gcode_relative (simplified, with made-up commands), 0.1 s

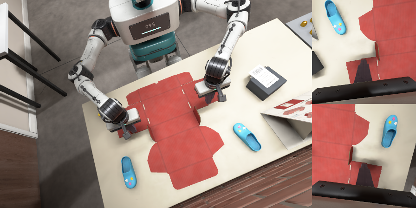R 583 -230 921, 0 0 -100, 6 -100 0, 0. L 560 145 920, 1 0 -100, 6 -100 0, 0. Base. Camera 846 -60 1673, -42 -4 -91, 27 95 -17

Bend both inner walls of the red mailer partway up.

T1 G91 G1 X-8.8 Y-21.9 Z-4.9
T2 G91 G1 X-11.6 Y20.9 Z-4.8 A0.0 B0.0 C0.0 S0.1
